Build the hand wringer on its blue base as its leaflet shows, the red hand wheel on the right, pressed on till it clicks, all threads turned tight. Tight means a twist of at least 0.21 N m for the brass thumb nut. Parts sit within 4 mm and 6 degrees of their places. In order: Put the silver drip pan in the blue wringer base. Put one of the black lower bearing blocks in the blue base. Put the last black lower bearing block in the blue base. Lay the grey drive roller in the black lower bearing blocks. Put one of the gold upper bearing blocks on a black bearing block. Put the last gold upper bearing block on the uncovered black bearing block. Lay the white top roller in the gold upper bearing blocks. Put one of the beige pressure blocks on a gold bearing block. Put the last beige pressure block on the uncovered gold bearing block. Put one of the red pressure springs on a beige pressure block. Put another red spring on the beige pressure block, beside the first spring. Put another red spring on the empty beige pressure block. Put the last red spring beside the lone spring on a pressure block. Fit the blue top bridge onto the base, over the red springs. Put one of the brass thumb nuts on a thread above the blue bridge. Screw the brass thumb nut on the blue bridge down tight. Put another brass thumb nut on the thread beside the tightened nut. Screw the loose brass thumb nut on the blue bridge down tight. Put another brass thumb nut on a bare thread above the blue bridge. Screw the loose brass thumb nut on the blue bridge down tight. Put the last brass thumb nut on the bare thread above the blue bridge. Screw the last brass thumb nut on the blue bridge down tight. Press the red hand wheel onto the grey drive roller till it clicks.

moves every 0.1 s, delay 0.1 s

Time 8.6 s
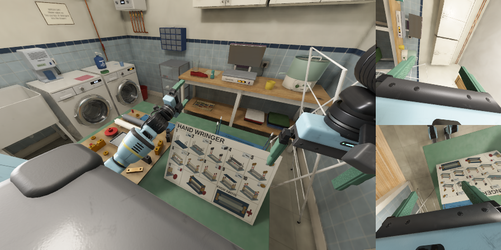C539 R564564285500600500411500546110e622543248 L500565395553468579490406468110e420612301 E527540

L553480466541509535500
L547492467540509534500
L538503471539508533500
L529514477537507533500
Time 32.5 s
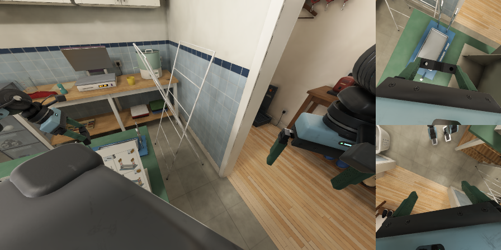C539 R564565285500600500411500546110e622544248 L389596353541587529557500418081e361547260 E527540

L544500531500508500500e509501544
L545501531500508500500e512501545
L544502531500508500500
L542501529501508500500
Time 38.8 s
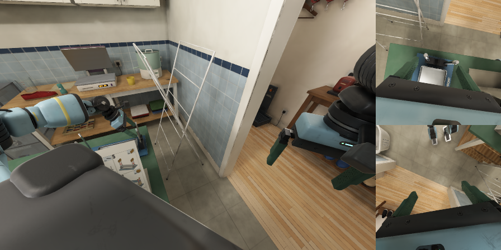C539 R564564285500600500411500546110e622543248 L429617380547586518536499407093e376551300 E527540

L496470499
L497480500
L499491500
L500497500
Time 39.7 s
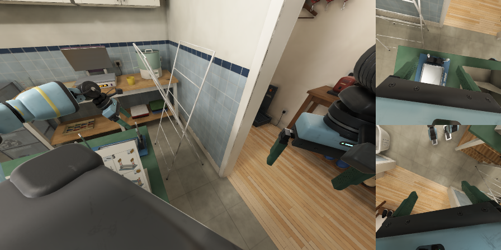C539 R564564285500600500411500546110e622543248 L426603379547586517536499407093e374549297 E527540

B475515500
B465521501
B457526501
B451530501
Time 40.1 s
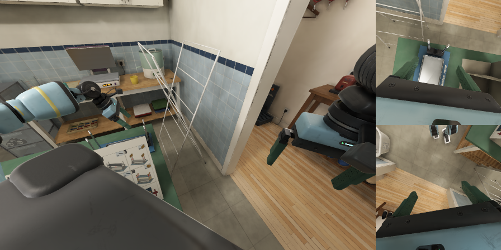C539 R564564285500600500411500546110e624543249 L426603379547586517536499407093e376549299 E527540

B447532501
B445533501
B444534500
B445534500
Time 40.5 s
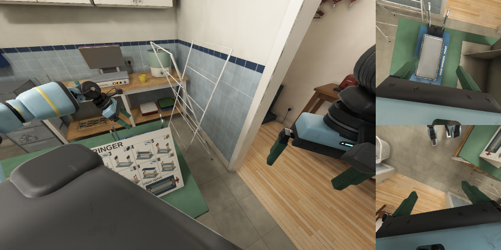C539 R564564285500600500411500546110e625543249 L426603379547586517536499407093e377549299 E527540

B448532501
B454528501
B460524501
B469519500
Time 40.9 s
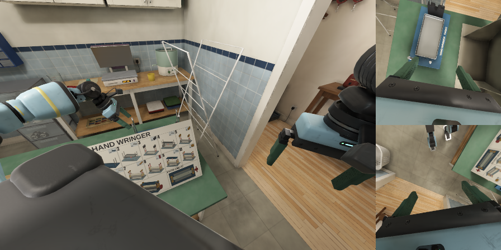C539 R564564285500600500411500546110e625544249 L427603380548586517536499407093e377549299 E527540

B478513500
B489507500
hold
hold
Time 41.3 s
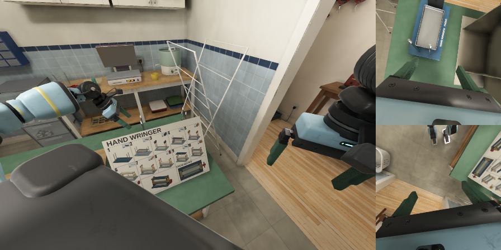C539 R564564285500600500411500546110e623544248 L427603380548586518536499407093e375549298 E527540

hold
hold
hold
hold
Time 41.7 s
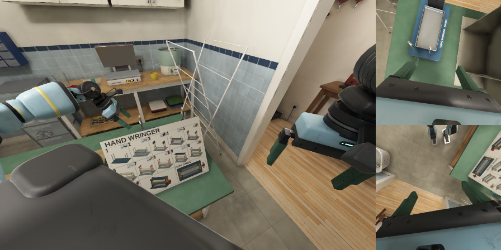C539 R564564285500600500411500546110e622543248 L427603379547586517536499407093e374549297 E527540

hold
hold
L498500497500504500500
L494500493500508500500
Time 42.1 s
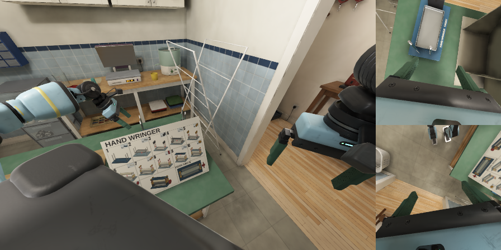C539 R564564285500600500411500546110e622543248 L426603379548586516534499406093e374549297 E527540

L487501485500512500500
L480503477500515500500
L474505469500517499500
L470507464499518499500
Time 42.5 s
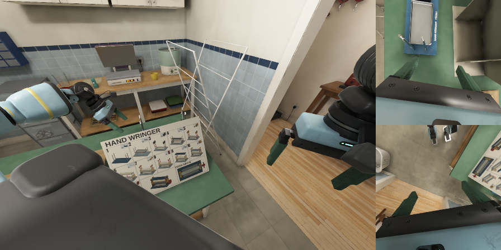C539 R564564285500600500411500546110e622543247 L420604372550586508517500401093e372549294 E527540

L466508461499519500500
L465507460500519500500
L467508459500519500500
L471509458499518500500e491499475
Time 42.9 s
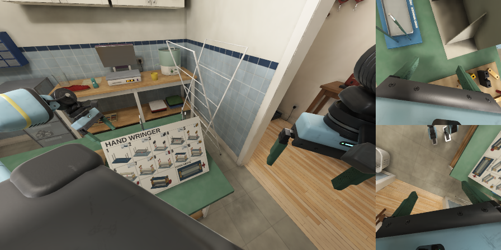C539 R564564285500600500411500546110e622543248 L405607355550586495489500401093e367546284 E527540

L475510456499518500500
L479510456500519499500
L484513454499519500500
L489512454499518500500
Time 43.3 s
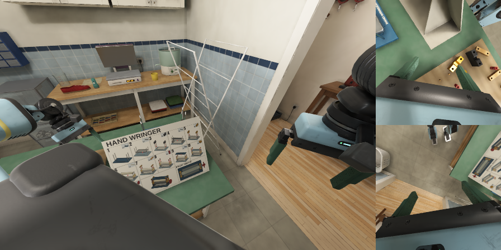C539 R564565286500600500411500546110e623544248 L395613334546587480459500409093e363545271 E527540

L494512453499518500500
L498513453500518500500
L502515453500519499500e498496476
L505516453500519499500e499497478
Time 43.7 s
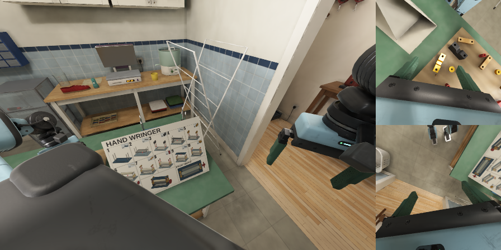C539 R564565286500600500411500546110e623544248 L393618317539587469439500421093e362542263 E527540

L506516457500518500500e500496483
L505516461500518500500e500496487
L504519466499518500500
L503520471499518500500
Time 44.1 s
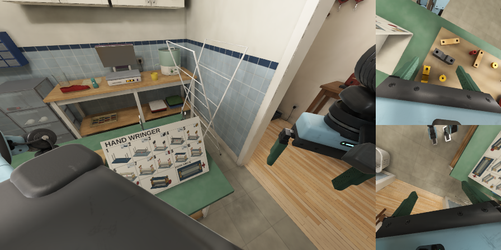C539 R564564285500600500411500546110e622543248 L395625298530587460419500441093e361540255 E527540

L501521478500517500500
L500520485500516500500
L500516492500512500500
L500511497500507500500
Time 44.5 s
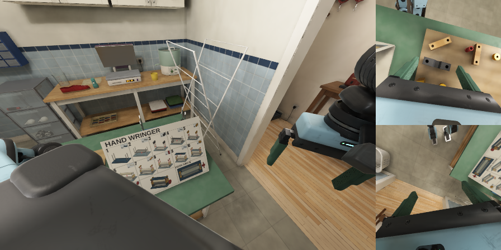C539 R564564285500600500411500546110e622543248 L396634289518587453407500464093e361540258 E527540

L500505500500503500500
L499501500500501500500
L500500500
L500500500
hold
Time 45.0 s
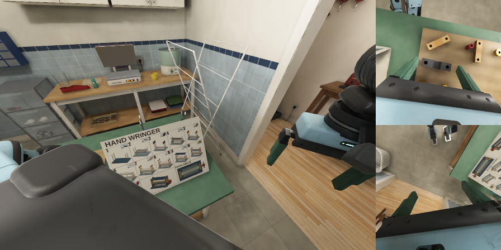C539 R564564285500600500411500546110e622543248 L396636289517587453406500467093e362540259 E527540

hold
L502508499
L503515498501500500500
L502517498e500507507
L501515499
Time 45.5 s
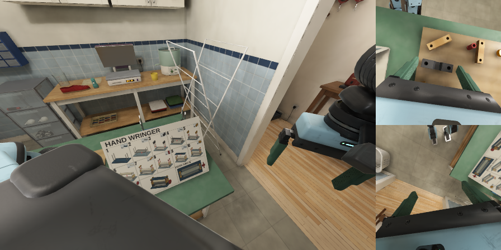C539 R564564285500600500411500546110e622543248 L396639289517587453406500466093e362541261 E527540

L500509500
L500503500
hold
L500500500500500500476
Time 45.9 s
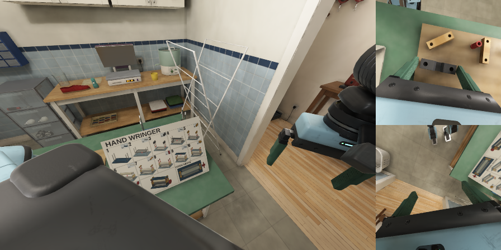C539 R564564285500600500411500546110e622544248 L397643289517587454406500466093e362543263 E527540

hold
hold
hold
L500499500
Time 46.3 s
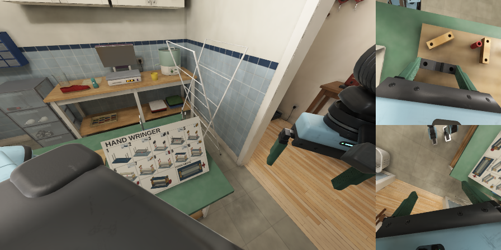C539 R564564285500600500411500546110e622543248 L397643289517587453406500466081e362543263 E527540

L500493500
L500486500
L500480500
L500477501
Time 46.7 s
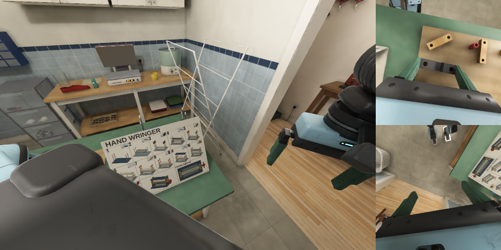C539 R564564285500600500411500546110e622543248 L397639289517587454406500466081e362542261 E527540

L501481500
L500487500e500499491
L500493500
hold
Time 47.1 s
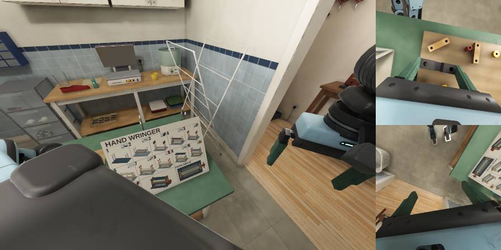C539 R564564285500600500411500546110e622544248 L396632288517587454406500467081e361540256 E527540

hold
hold
L501494502500497500500
L502488506500492500500
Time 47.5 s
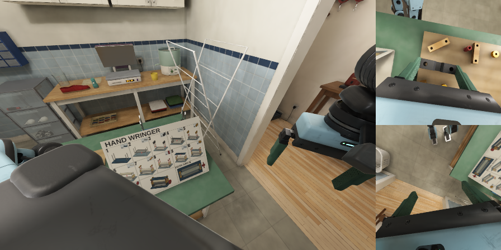C539 R564564285500600500411500546110e622543248 L397631289517587454406500466081e361540256 E527540

L504483513500488500500
L506481521500485500500
L507480529500483500500
L507481534500482500500e499506508
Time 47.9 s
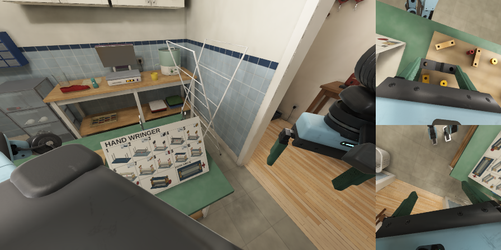C539 R564564285500600500411500546110e622543248 L398624295525587458414500449081e361539254 E527540

L508482538500481500500e499508511
L508483540500481500500e501507518
L509485543500482500500e502506521
L510485544500482500500e502506522
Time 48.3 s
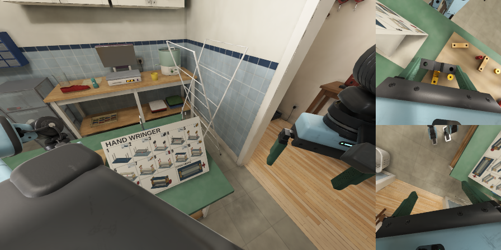C539 R564565285500600500411500546110e622543248 L402616312536587466432500427081e362542260 E527540

L510485545500482500500e503506523
L510485546501482501500e504505524
L512487546500482501500e505505524
L513486547501482500500
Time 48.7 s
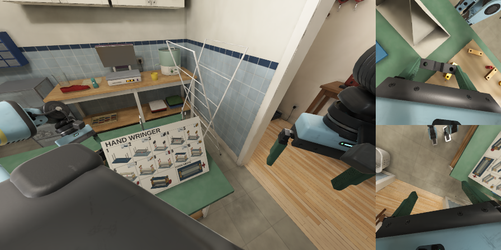C539 R564564285500600500411500546110e622544248 L407610331544587477453500412081e363544270 E527540

L514487548500482500500
L514487549500481500500
L515487549501481501500
L516488550501482501500
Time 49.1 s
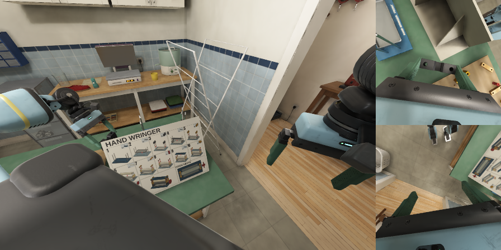C539 R564564285500600500411500546110e622544248 L413604352549586489479499402081e366546282 E527540

L517488550501482500500
L518489551501482500500
L518489551501481501500
L517490550501482501500
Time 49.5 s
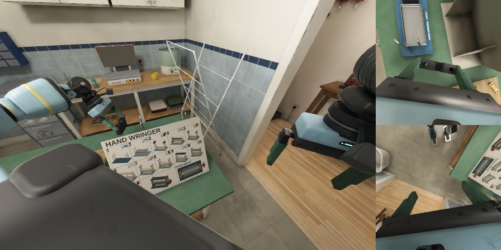C539 R564564285500600500411500546110e622543248 L420599374550586503506499400081e373548295 E527540

L516492547501483500500
L514494542501485500500
L510498530501488501500
L506502518501492501500e508498508
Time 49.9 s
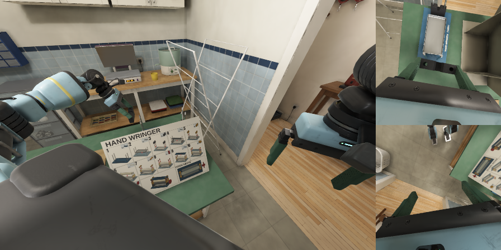C539 R564564285500600500411500546110e622543248 L427596393548586514530499405081e382551308 E527540

L502502508
hold
hold
L500500499500500500500
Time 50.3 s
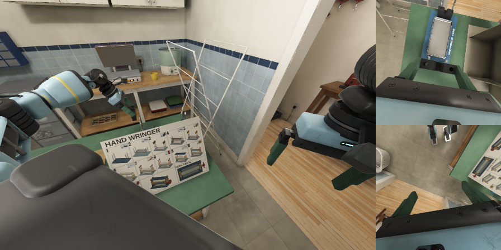C539 R564564285500600500411500546110e622543248 L428596396547587517535500406081e384550311 E527540

hold
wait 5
L506502503
L513503505
L515504505
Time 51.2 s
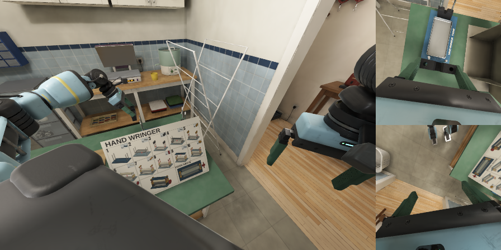C539 R564564285500600500411500546110e622543248 L429597396547587517535500406081e385550311 E527540

L512504504500499499500
L506505502
L502507501500500500500
L500508500
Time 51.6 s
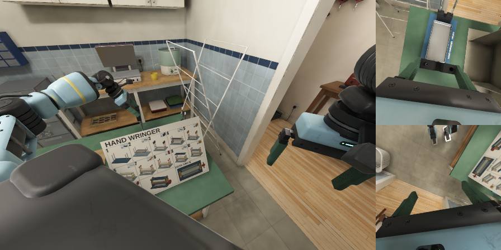C539 R564564285500600500411500546110e622543248 L433599398548586518535500406081e387551313 E527540

L500508500
L500508500
L500508500
L499508499
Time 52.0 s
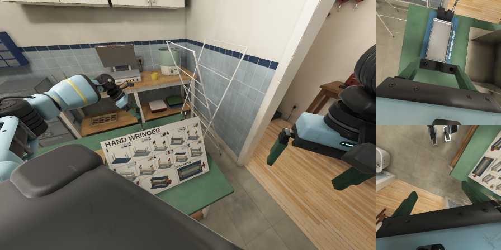C539 R564564285500600500411500546110e622543248 L434602398547586517535500406081e387552313 E527540

L499507499
L500504500
hold
L500500500
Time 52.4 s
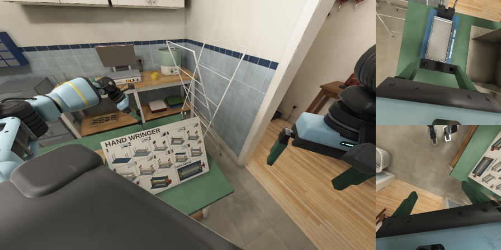C539 R564564285500600500411500546110e622543248 L434605398547586517535499406081e387553313 E527540

hold
L499501500
L500509500
L500518500
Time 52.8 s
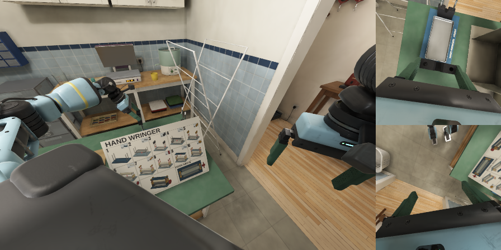C539 R564564285500600500411500546110e622543248 L433606398547586517535500406081e387553314 E527540

L500523500
L500524500
L500525499
L500526499
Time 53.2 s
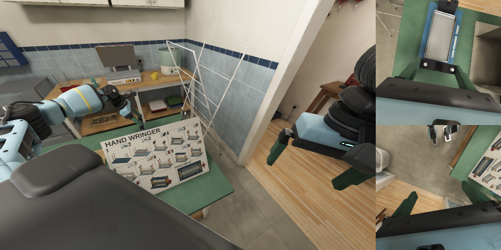C539 R564564285500600500411500546110e622543248 L434616398547586517535499406081e388555314 E527540

L500526500
L499525500
L499525500
L500525500
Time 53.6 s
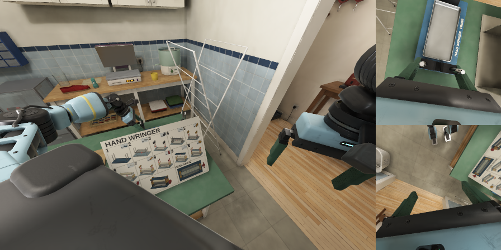C539 R564564285500600500411500546110e622543247 L433627398548586517535499406081e390559315 E527540

L500525499
L500523500
L499518500
L499512500500501500500
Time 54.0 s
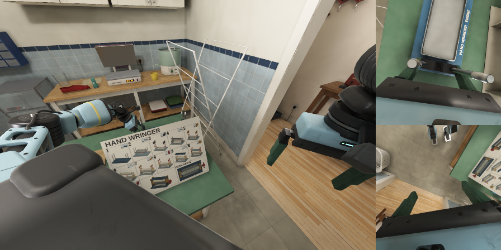C539 R564564285500600500411500546110e622543248 L434638398548586517535499406081e393563317 E527540

L500506500
L500503499500500501512
hold
L499499500500500500500
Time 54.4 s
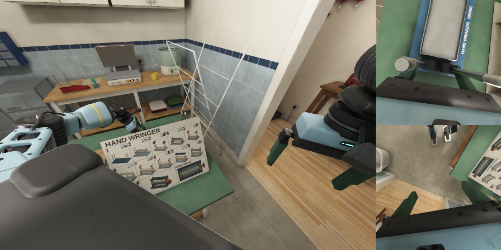C539 R564564285500600500411500546110e622543248 L434640398547586517535500406088e394565317 E527540

hold
hold
hold
L497490498501500497500
L491480496502500494462
